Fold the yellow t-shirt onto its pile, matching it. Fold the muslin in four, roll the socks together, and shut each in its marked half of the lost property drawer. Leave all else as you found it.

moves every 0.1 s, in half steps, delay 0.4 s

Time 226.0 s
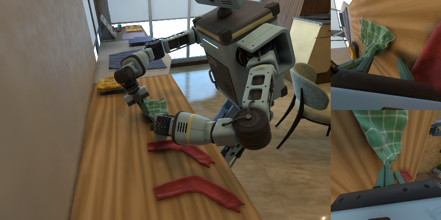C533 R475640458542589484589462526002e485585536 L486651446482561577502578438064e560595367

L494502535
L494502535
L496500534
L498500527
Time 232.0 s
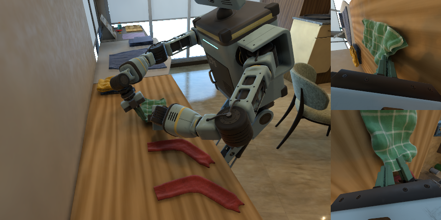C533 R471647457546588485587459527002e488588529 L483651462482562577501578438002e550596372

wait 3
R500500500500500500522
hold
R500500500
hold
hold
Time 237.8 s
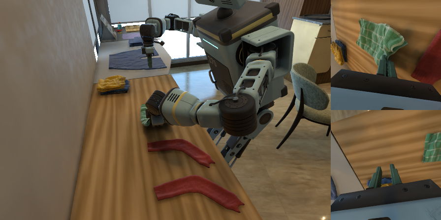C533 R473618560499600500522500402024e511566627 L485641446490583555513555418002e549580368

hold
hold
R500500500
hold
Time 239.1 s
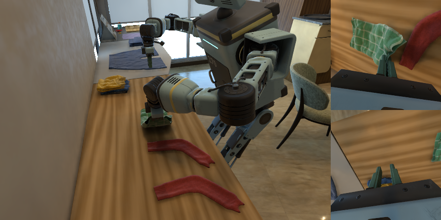C533 R473618560499600500522500402024e511566627 L487636437495594533515533407002e546571369

L497496519474502495500
L494496528475502497500
L493498533478500498500
L493498533481500497500
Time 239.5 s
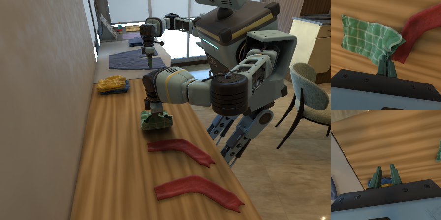C533 R473618560499600500522500402024e511565627 L487634435497599514516515402002e541567372

L494498535483502496500
L494498535482502498500
L494500535482500498500
L494500535481500497500
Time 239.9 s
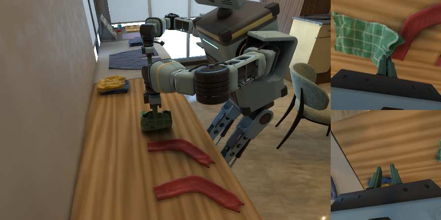C533 R473618560499600500522500402024e511565627 L486634440500600496515496401002e531564381

L494500535481500497500
L493502533480500497500
L495504532480500497500
L496508534480502497500
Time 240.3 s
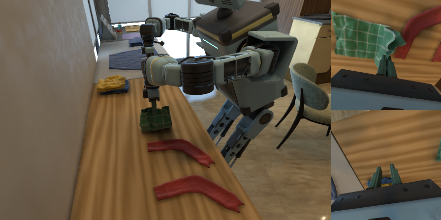C533 R473618560499600500522500402024e511565627 L485633447502598483514483403002e522563392

L495512532480500499500
L496514529482500498500
L496514529481500497500
L496516529481500497500
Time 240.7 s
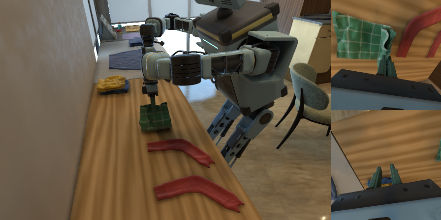C533 R473618560499600500522500402024e511565627 L483634454505595468514468406002e515562406

L499514524485500500500
L500510515489500500500
L498504507
hold
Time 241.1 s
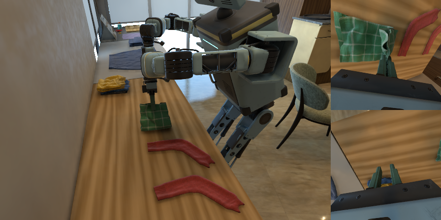C533 R473618560499600500522500402024e511565627 L482637461507588453513453413002e509565423

L500500500
hold
hold
Le500514496
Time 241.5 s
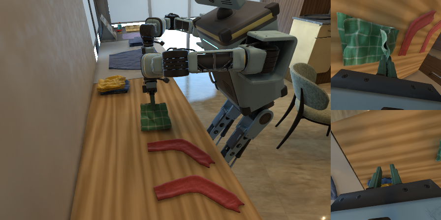C533 R473618560499600500522500402024e511565627 L482639464507585447512447416002e508566428

Le501534491
Le502546488
Le504548488
L501502502e503538497
L500506506497500499500e500514511
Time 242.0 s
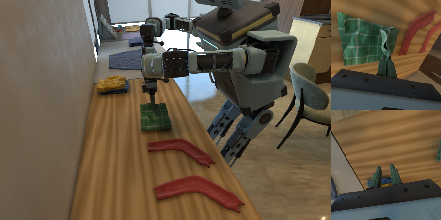C533 R473618560499600500522500402024e511565627 L482639465507585448512447416002e509569427

L497508514496500500500e495494526
L495512521495500498500e493486537
L495516526495500498500e494486545
L495516526496500500500e496490545
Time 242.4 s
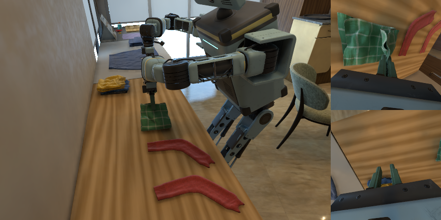C533 R473618559499600500522500402024e511565627 L482639465507585448512447416002e509576426

L497518525496500500500
L497518525494500500500
L499520524493500498500
L498520522
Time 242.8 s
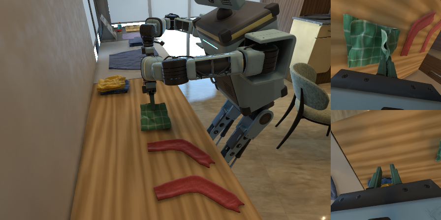C533 R473618560499600500522500402024e511565627 L481642469508583444512444418002e508574435

L495522521497500499500
L497524520
L497526520498502501500
L497524519
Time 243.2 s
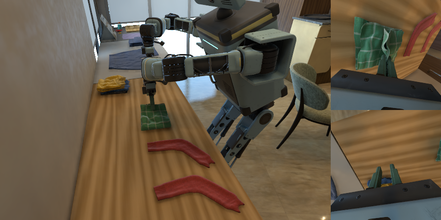C533 R473618560499600500522500402024e511565627 L481646474509580441511440421002e508576442

L498524518
L498518512498500501500
L500512506e504518511
L499506503
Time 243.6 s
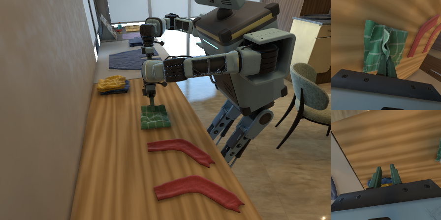C533 R473618560499600500522500402024e511565627 L480651479509579440511439422002e509581450

L500502500
hold
hold
hold
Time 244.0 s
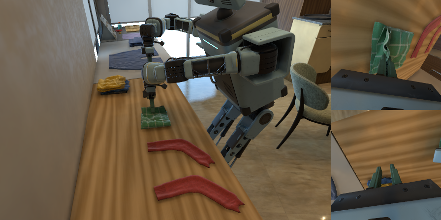C533 R473618560499600500522500402024e511565627 L480655481509579439511438422002e510585453

L500500500500500500518
hold
hold
hold
hold
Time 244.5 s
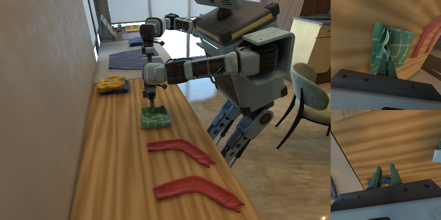C533 R473618560499600500522500402024e511565627 L479655481509579439511438422002e510585453

hold
L498498507506500500500
L498496516513500501500
L495496526520498503500
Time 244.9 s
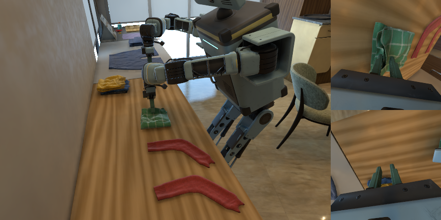C533 R473618560499600500522500402024e511565627 L479655481509579439511438422020e510585453

L493496533525498503500
L493498533527500504500
L495500530530500505500
L495502526530500505500
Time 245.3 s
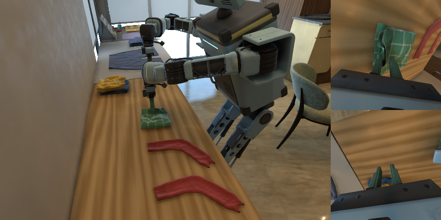C533 R473618560499600500522500402024e511565627 L479654485508584446512446417020e510584451

L496500523527500504500
L499494520527498502500
L500486515527498504500
L501472508525498503500
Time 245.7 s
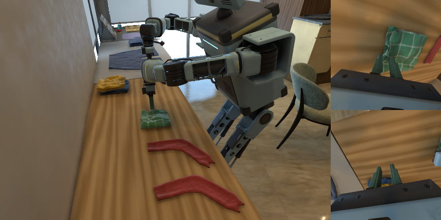C533 R473618560499600500522500402024e511565627 L478654491505594465513465407020e509583444

L502462506520498503500
L505458502514496503500
L509460496512496502500
L513464489509496501500
